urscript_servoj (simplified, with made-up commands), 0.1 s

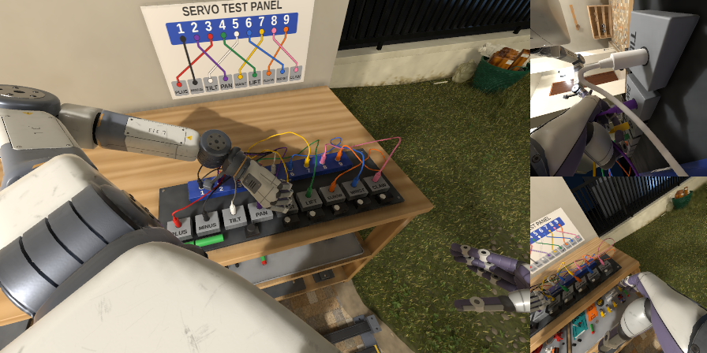R joints 14 67 -24 128 -91 40 -129, 426 -143 106, -21 82 -53, 98 15 -15, 96, tips 15 -12 123, 21 106 124, 4 106 125, -13 107 122, -28 104 102. L joints 8 88 -37 128 -37 27 25, 403 214 53, 73 -41 -54, 50 86 3, 0, tips 18 -35 106, 18 -57 108, 7 -44 66, -9 -40 58, -21 -40 53. Torso joints 617. Base. Head 40 50. Camera 109 49 524, 49 41 -77, 64 -77 0
right: servoj([0.2419, 1.1701, -0.4272, 2.2272, -1.5911, 0.7064, -2.2579])
right: rq_move(0)
right: set_thumb([0.015, -0.012, 0.123])
right: set_index([0.021, 0.106, 0.124])
right: set_middle([0.004, 0.106, 0.125])
right: set_ring([-0.013, 0.107, 0.122])
right: set_little([-0.028, 0.104, 0.102])
left: servoj([0.1400, 1.5424, -0.6479, 2.2316, -0.6524, 0.4729, 0.4359])
left: rq_move(254)
left: set_thumb([0.018, -0.035, 0.106])
left: set_index([0.018, -0.057, 0.108])
left: set_middle([0.007, -0.044, 0.066])
left: set_ring([-0.009, -0.040, 0.058])
left: set_little([-0.021, -0.040, 0.053])
set_torso([0.617])
set_base([0.000, 0.000, 0.0000])
set_head([0.6964, 0.8742])

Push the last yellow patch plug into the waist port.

right: servoj([0.2441, 1.1680, -0.4287, 2.2263, -1.5931, 0.7084, -2.2565])
left: servoj([0.1370, 1.5366, -0.6502, 2.2235, -0.6534, 0.4758, 0.4284])
left: rq_move(255)
left: set_thumb([0.020, -0.052, 0.096])
left: set_index([0.022, -0.039, 0.097])
left: set_middle([0.007, -0.044, 0.064])
left: set_ring([-0.010, -0.041, 0.057])
left: set_little([-0.021, -0.041, 0.052])
set_head([0.6938, 0.8727])
